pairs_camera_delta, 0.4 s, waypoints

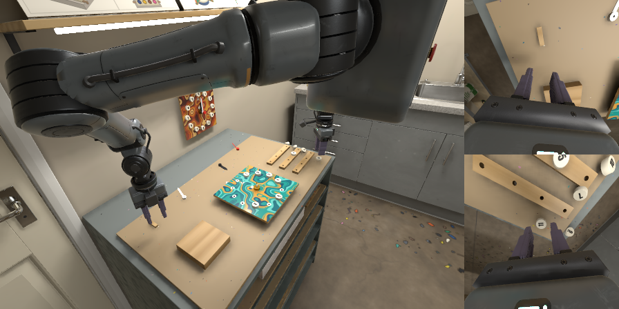R 404 -20 1060, 7 85 52, 0 -52 85, 36. L -241 194 731, 7 85 52, 85 -32 42, 36. Base. Camera 633, -7 -85 -52

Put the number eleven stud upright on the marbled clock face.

R: position x=+3 y=+31 z=+17 rotation rx=+0.0 ry=-0.1 rz=-0.1 | L: position x=+0 y=+0 z=+0 | base forward=+0 left=+0 turn_left=+0.0
